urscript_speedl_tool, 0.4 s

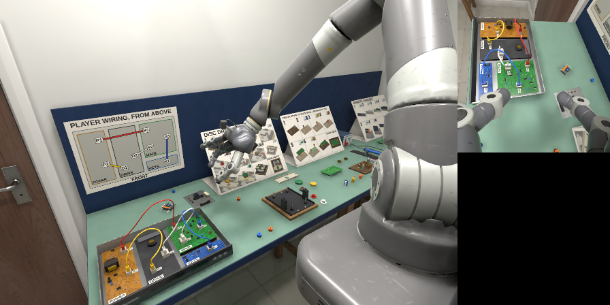R -58 334 691, -67 74 -12, -32 -14 94, 71, tips 0 -48 176, 30 124 157, 0 47 178, -30 125 157. Base. Camera 1380, -2 37 93, 100 5 0

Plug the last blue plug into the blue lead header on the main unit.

speedl(in_tool([0.036, 0.028, -0.126, -0.23, 0.24, 0.18]), a=5)
rq_move(107)
set_thumb([0.000, -0.021, 0.000])
set_index([0.000, 0.000, 0.000])
set_middle([0.000, 0.020, 0.000])
set_ring([0.000, 0.000, 0.000])
set_base([0.000, 0.000, 0.000])
